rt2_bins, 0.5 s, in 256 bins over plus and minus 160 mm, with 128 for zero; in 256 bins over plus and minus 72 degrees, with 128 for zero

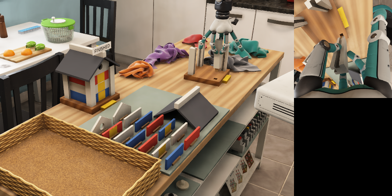R 576 -145 169, -3 0 -100, -53 85 2, 23, tips 0 -20 145, 100 -32 140, 11 16 145, -11 16 146, -88 -29 145. Base. Camera -343 1144 696, 66 -60 -45, -67 -74 1

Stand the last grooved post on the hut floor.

0 128 128 106 128 128 129 241 128 126 130 128 128 128 129 130 129 127 129 129 127 128 128 128 128 128
